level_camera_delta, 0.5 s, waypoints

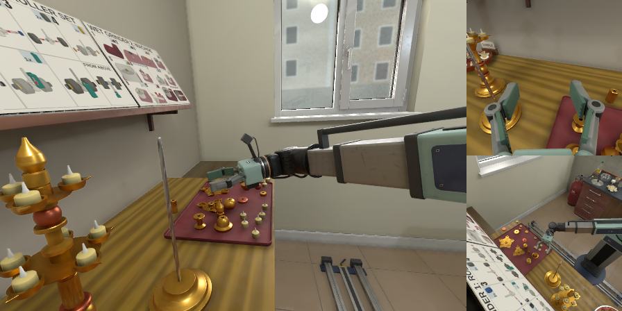R -71 208 540, -97 14 -20, -20 1 98, 73. Camera 403, -1 25 97, 100 6 0

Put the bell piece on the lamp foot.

R506547530500548447500
